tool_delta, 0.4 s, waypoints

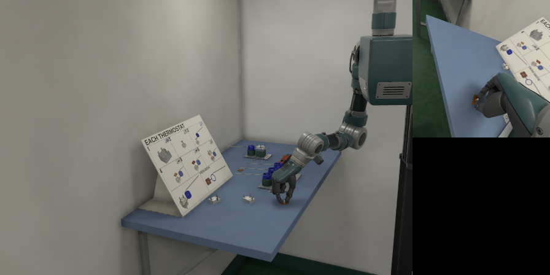R 253 627 1373, -2 100 0, -98 -2 -22, 1, tips 15 35 125, 16 59 125, 7 44 74, -10 40 66, -21 39 60. Base. Camera 642, -1 27 96, 100 5 0

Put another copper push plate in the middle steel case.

R500500496500500500499t501508498i501494498m500500495r500500495l501500496 B500501500
